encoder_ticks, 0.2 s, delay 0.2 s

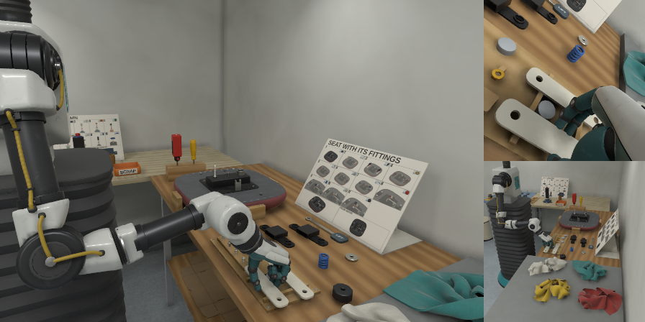R joints -1 19 103 16 -64 4, 448 -326 12, 0 0 -100, 100 0 0, 29, tips 15 24 124, 24 67 125, 7 68 125, -10 40 61, -21 40 55. Torso joints 399. Base. Camera 107 -848 473, 44 86 -26, 89 -45 2
2041,2261,3215,2231,1323,2098,29,15,24,124,24,67,125,7,68,125,-10,40,61,-21,40,55,399,0,0,2048

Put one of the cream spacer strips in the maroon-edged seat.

2136,2200,3218,2261,1220,1962,14,17,42,119,23,58,123,6,58,122,-10,41,58,-21,41,52,399,0,0,2048
